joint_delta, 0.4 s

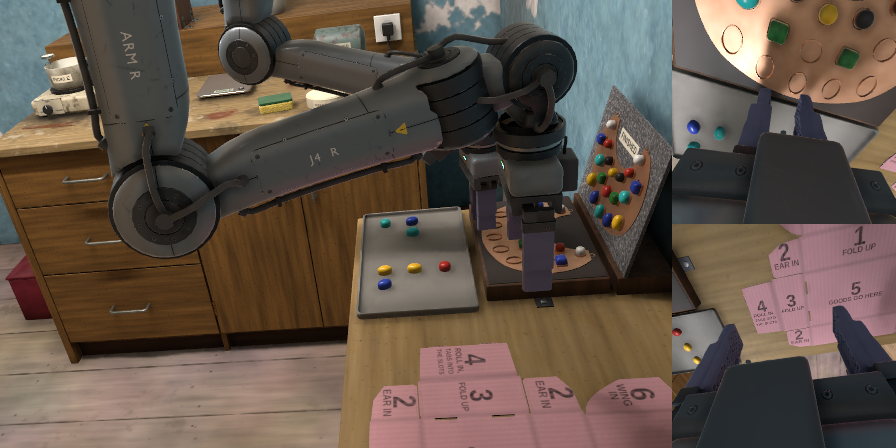R joints -10 4 -15 115 5 -105 10, 358 -173 201, 0 0 -100, 0 -100 0, 94. L joints -11 3 -17 94 1 -83 24, 344 154 67, 0 0 -100, 15 -99 0, 27. Torso joints 726. Base. Camera 247 -813 609, -13 87 -48, 99 7 -13

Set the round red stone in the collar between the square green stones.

R500500500500500501500500 L457540395522520532526500
